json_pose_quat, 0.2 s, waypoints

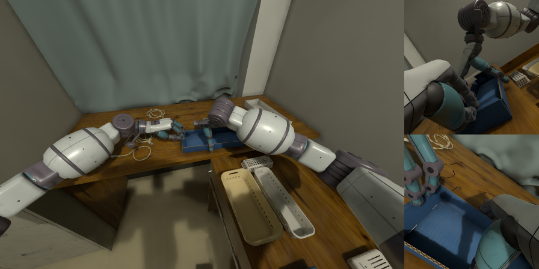R 757 -119 126, -4 0 -100, 100 6 -4, 119, tips 21 -19 150, 30 147 143, 6 138 150. L 758 27 156, 11 -58 -81, -12 80 -59, 0, tips 21 -58 149, 31 -71 156, 6 -73 156. Base. Head -9 40. Camera 225 -12 612, 76 -11 -64, -15 -99 0
{"right": {"position": [0.757, -0.119, 0.126], "rotation": [0.016, -0.684, -0.729, 0.015], "gripper": 0.119, "thumb": [0.021, -0.019, 0.150], "index": [0.030, 0.147, 0.143], "middle": [0.006, 0.138, 0.150]}, "left": {"position": [0.758, 0.027, 0.156], "rotation": [0.033, -0.073, 0.947, -0.310], "gripper": 0.000, "thumb": [0.021, -0.058, 0.149], "index": [0.031, -0.071, 0.156], "middle": [0.006, -0.073, 0.156]}, "base": [0.000, 0.000, 0.000], "head": [-0.148, 0.699]}

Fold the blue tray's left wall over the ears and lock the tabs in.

{"right": {"position": [0.761, -0.120, 0.123], "rotation": [0.017, -0.684, -0.729, 0.016], "thumb": [0.022, 0.000, 0.154], "index": [0.030, 0.133, 0.148], "middle": [0.006, 0.129, 0.152]}, "left": {"position": [0.760, 0.022, 0.136], "rotation": [0.026, -0.074, 0.950, -0.302], "thumb": [0.022, -0.054, 0.151], "index": [0.030, -0.062, 0.153], "middle": [0.006, -0.068, 0.154]}, "base": [0.000, 0.000, 0.001]}
